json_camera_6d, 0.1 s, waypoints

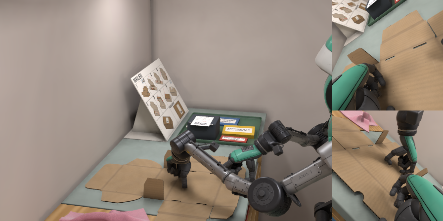R 234 239 1616, -19 93 31, -98 -19 -3, 30, tips 18 15 108, 16 76 108, 6 43 74, -10 40 66, -21 39 60. L 59 249 1631, 0 95 31, 7 31 -95, 27, tips 16 -18 106, 16 -75 107, 6 -44 74, -10 -40 66, -22 -39 59. Base. Camera 736, -1 -95 -31
{"right": {"position": [0.234, 0.239, 1.616], "rotation": [-0.031, 0.308, -0.951, -0.982, -0.188, -0.029], "gripper": 0.030, "thumb": [0.018, 0.015, 0.108], "index": [0.016, 0.076, 0.108], "middle": [0.006, 0.043, 0.074], "ring": [-0.010, 0.040, 0.066], "little": [-0.021, 0.039, 0.060]}, "left": {"position": [0.059, 0.249, 1.631], "rotation": [0.997, -0.022, 0.070, 0.073, 0.311, -0.948], "gripper": 0.027, "thumb": [0.016, -0.018, 0.106], "index": [0.016, -0.075, 0.107], "middle": [0.006, -0.044, 0.074], "ring": [-0.010, -0.040, 0.066], "little": [-0.022, -0.039, 0.059]}, "base": [0.000, 0.000, 0.000]}

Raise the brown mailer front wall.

{"right": {"position": [0.224, 0.222, 1.615], "rotation": [-0.030, 0.308, -0.951, -0.981, -0.190, -0.030], "gripper": 0.015, "thumb": [0.015, 0.022, 0.104], "index": [0.016, 0.076, 0.108], "middle": [0.006, 0.043, 0.075], "ring": [-0.010, 0.040, 0.066], "little": [-0.021, 0.039, 0.060]}, "left": {"position": [0.059, 0.267, 1.635], "rotation": [0.997, -0.032, 0.064, 0.071, 0.298, -0.952], "gripper": 0.028, "thumb": [0.017, -0.017, 0.107], "index": [0.015, -0.078, 0.110], "middle": [0.006, -0.044, 0.074], "ring": [-0.010, -0.040, 0.066], "little": [-0.022, -0.039, 0.060]}, "base": [0.000, 0.000, 0.000]}
